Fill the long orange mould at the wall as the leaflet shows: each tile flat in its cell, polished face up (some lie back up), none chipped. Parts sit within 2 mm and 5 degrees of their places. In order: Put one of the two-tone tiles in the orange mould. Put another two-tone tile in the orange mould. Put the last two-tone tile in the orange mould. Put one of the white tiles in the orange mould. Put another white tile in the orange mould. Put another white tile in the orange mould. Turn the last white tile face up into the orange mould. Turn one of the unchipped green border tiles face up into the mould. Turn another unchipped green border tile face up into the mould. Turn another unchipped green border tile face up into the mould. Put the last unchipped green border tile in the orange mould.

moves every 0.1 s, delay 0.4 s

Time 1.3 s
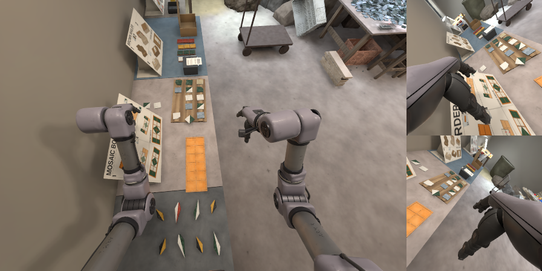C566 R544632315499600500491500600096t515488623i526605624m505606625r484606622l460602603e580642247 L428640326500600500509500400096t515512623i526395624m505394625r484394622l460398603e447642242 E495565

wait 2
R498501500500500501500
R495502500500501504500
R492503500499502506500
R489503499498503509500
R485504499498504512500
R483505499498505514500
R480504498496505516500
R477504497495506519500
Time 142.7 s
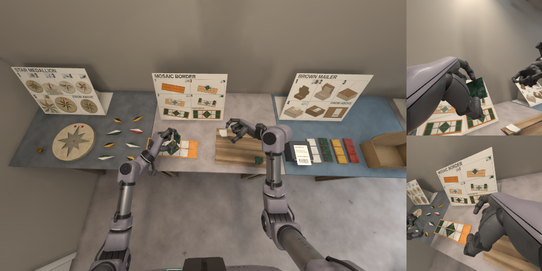C568 R533660312420555477495532595032t516514610i524579611m505543574r489540566l473538559e569652221 L471660308577545545496574433026t514482609i523427610m505455564r488457557l472460552e429651190 E498568

R523497491504500483500 L480498494487491511500
R523497492504500482500 L480498494487491511500
R523498492505500482500 L480499494487491512500
R522498491505500482500 L480499494487491512500
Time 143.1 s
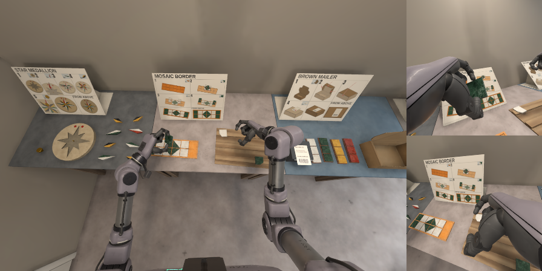C568 R544659308437576483504525597032t516514610i524579611m505543574r489540566l473538560e570652219 L461659305563563545495561421026t514482609i523427610m505455563r488457556l472460551e432651184 E498568

R523498491504500482500 L481499494487492511500
R523498492504500482500 L480500495487492511500
R522499492505500482500 L480500495486491512500
R521499491505500483500 L480499494486491512500
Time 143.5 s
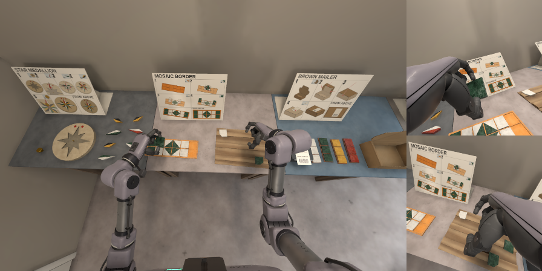C568 R556658305459591489510517598032t516514610i524579611m505543574r489540566l473538560e567653217 L452658302546580539498544410026t514482609i523427610m505455563r488457556l472460551e435651183 E498568

R518499492503500485500 L480499495486491511500
R513500495502500489500 L480500495486492511500
R507500498 L481500495486492511500
L482500495487492511500
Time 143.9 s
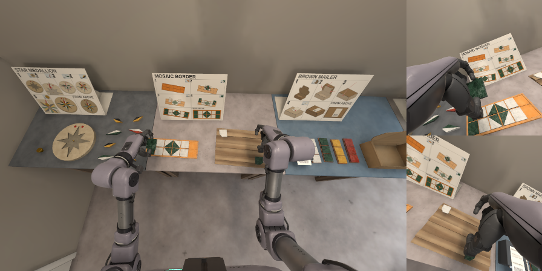C568 R566658301484599496513506599032t516514610i524579611m505543574r489540566l473538560e563653213 L443657299528592528504528404026t514482609i523427610m505455563r488457556l472460551e439653188 E498568

L485500496489494509500
L489500497491496507500
L494501498
L499501500498499501500
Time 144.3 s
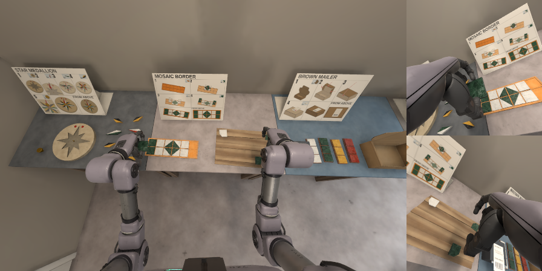C568 R573657299500600500514500599032t516514610i524579611m505543574r489540566l473538560e560654210 L433657296511599512514511402026t514482609i523427610m505455563r488457556l472460551e443654198 E498568

hold
hold
B500499499
B499493494
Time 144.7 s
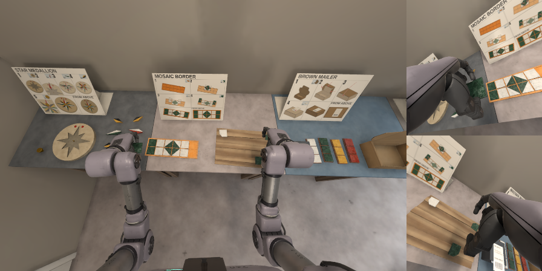C568 R573657299500600500514500599032t516514610i524579611m505543574r489540566l473538560e560654210 L428657294501600501520501402026t514482609i523427610m505455563r488457556l472460551e446654205 E498568

B498482484
B496469471
Lt503488497i499512495l500499499 B495458460
B493449452
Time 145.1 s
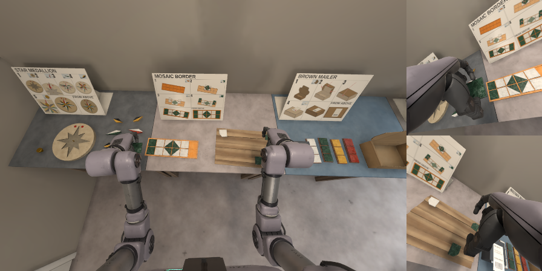C568 R573657299500600500514500599032t516514610i524579611m505543574r489540566l473538560e560654210 L428657294500600501521501402026t514482609i523427610m505455563r488457556l472460551e446654205 E498568

B492443446
B491438442
B491438442
B491439443
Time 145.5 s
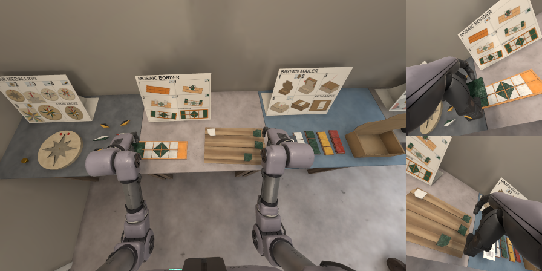C568 R573657299500600500514500599032t516514610i524579611m505543574r489540566l473538560e560654210 L428657294500600500521500402026t514482609i523427610m505455563r488457556l472460551e446654205 E498568

L499500499 B492444446
B493451453
B495462464
B496473474
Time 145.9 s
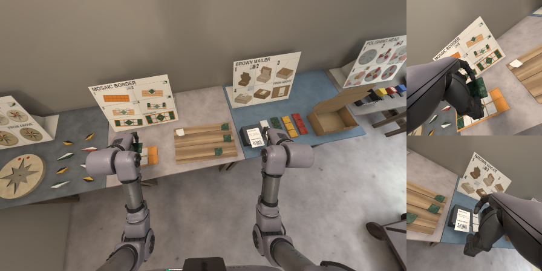C568 R573657299500600500514500599032t516514610i524579611m505543574r489540566l473538560e560654209 L428657294500600500521500402027t515483609i523427610m505455563r488457556l472459551e446654205 E498568

B498486486
hold
hold
hold
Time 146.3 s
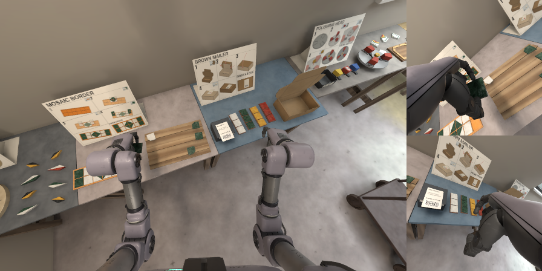C568 R573657299500600500514500599032t516514610i524579611m505543574r489540566l473538560e560654210 L428657294500600500521500402027t515483609i523427610m505455563r488457556l472459551e446654205 E498568

hold
hold
hold
L490509499500498500500
